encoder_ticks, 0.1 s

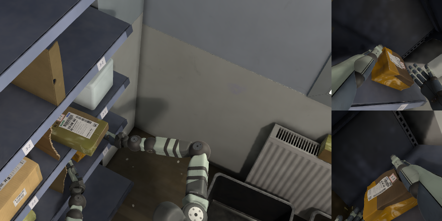R joints 104 76 56 94 -11 1 7, 626 -368 95, 61 79 -9, 77 -61 -17, 25, tips 47 87 62, 23 120 81, 4 129 86, -15 121 82. L joints 86 -9 67 56 -11 9 19, 600 -277 72, -4 -100 -3, -98 3 20, 25, tips 47 -87 62, 23 -121 81, 4 -129 86, -15 -121 82. Torso joints 503. Camera 2 474 1715, 20 -57 -80, -88 -46 10
3230,2918,2683,3116,1921,2062,2124,25,47,87,62,23,120,81,4,129,86,-15,121,82,3031,1951,2813,2681,1926,2154,2261,25,47,-87,62,23,-121,81,4,-129,86,-15,-121,82,503

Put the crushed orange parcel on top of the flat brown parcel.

3232,2914,2684,3135,1924,2101,2126,25,46,87,62,23,120,81,4,128,86,-14,121,82,3012,1885,2816,2553,1946,2099,2275,25,47,-87,62,23,-121,81,4,-128,86,-15,-122,81,503
